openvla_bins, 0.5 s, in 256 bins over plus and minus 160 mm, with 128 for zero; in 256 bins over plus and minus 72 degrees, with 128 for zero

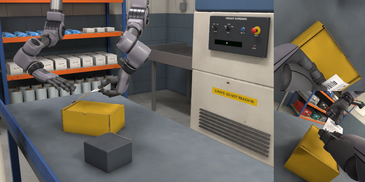R -355 24 1413, 23 96 15, 89 -14 -44, 29, tips 55 104 75, 30 143 97, 5 153 102, -20 145 98, -44 122 85. L -144 -9 1308, -90 17 39, -25 -95 -17, 0, tips 15 -41 124, 21 -51 126, 5 -52 124, -12 -43 56, -28 -41 51. Base. Camera 505, -1 -97 -26

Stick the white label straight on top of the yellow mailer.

142 135 125 128 128 128 78 128 128 128 128 128 128 128 128 128 128 128 128 128 128 128 127 143 131 126 130 120 0 128 128 128 128 128 128 128 128 128 128 128 128 128 128 128 128 128 128
